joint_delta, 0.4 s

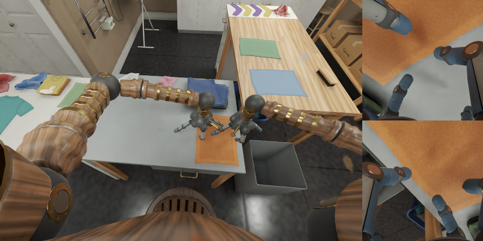R joints 65 70 -113 115 61 -79 48, 541 -283 867, 0 0 -100, 99 17 0, 60, tips 0 -40 179, 140 0 163, 0 40 179, -146 0 157. L joints 18 70 -107 101 66 -79 99, 540 -69 868, 0 0 -100, -99 -17 0, 60, tips 0 40 179, 146 0 158, 0 -40 179, -144 0 159. Torso joints 442. Base. Head 5 58. Camera 106 3 1671, 52 5 -85, 9 -100 0

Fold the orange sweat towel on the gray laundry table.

R503481469478470522491500t500500500i506500494m500501500r501500500 L488478477475478525509501t500501501i500500500m500499500r498500498 B500500500 E500500
